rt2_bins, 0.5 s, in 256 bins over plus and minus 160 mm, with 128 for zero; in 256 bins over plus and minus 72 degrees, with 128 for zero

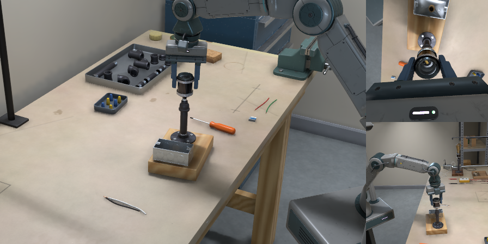R 553 361 217, 0 1 -100, 38 93 0, 50. Camera -860 886 920, 82 -30 -48, -33 -94 3

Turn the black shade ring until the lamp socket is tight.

0 128 128 128 127 129 23 146
